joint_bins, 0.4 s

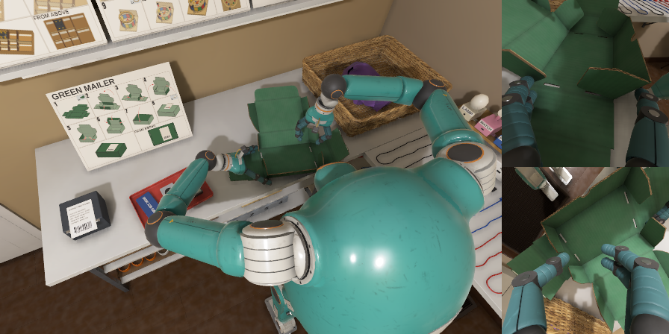R joints 73 51 -57 113 80 -91 25, 416 -107 141, 4 11 -99, 64 76 11, 47, tips 0 -32 145, 12 31 147, -12 32 147. L joints 47 49 -55 85 122 -50 7, 442 64 25, -4 -86 -50, -100 5 1, 126, tips 0 83 142, 12 -81 143, -12 -81 143. Torso joints 477. Base. Camera -119 346 936, 52 -22 -83, -37 -93 2

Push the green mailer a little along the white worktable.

130 123 122 129 121 128 114 94 128 128 128 128 128 128 128 128 128 126 133 132 128 131 123 126 255 128 140 118 128 115 119 128 115 119 128 128 128 128
